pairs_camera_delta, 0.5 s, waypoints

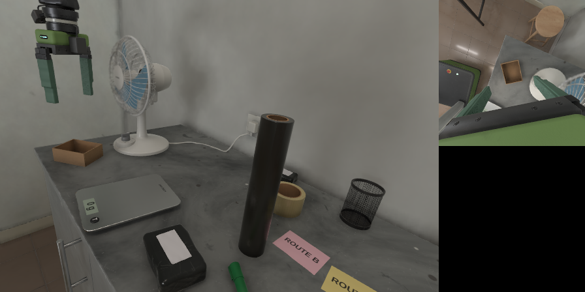R -378 -134 604, -10 92 38, 18 -35 92, 110. Camera 327, 11 -92 -38

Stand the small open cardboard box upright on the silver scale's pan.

position x=-13 y=+115 z=+47
